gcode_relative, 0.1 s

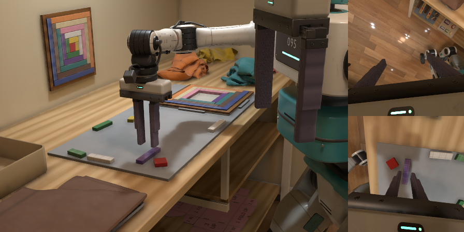R 494 -88 58, -1 0 -100, 77 -64 0, 30. L 369 450 301, 0 0 -100, 0 -100 0, 128. Base. Camera 620 998 507, -17 -93 -33, -98 19 -2

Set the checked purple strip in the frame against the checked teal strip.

T1 G91 G1 X0.0 Y0.3 Z-10.1
